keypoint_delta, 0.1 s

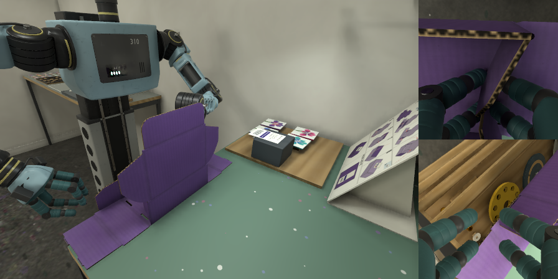R -318 381 391, 63 74 23, 69 -67 27, 20, tips 18 -18 131, 19 18 131, -19 19 131, -19 -18 131. L -56 399 546, -4 100 -5, 62 7 78, 0, tips 18 6 130, 19 -8 131, -19 -7 130, -19 8 130. Base. Camera 416, 1 45 89, 100 -3 0

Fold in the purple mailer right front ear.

R520507517513492502505496497t500500500i500500500m500500500r500500500 L499514499498499501498499501t501496499i500510496m500508497r500491497 B500500500
